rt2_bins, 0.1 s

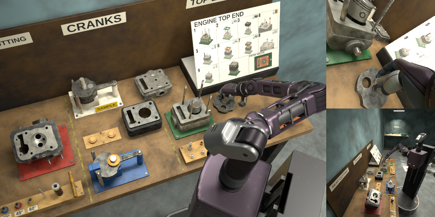R 156 -542 36, 0 0 -100, 97 -26 0, 16, tips 14 26 106, 20 54 106, 3 55 107, -8 34 56, -18 33 50. Base. Camera 103 353 1210, 20 -52 -83, -91 -42 4

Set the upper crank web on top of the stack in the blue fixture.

0 128 128 128 128 128 128 252 128 128 128 128 128 128 128 128 128 128 128 128 128 128 128 128 128 128
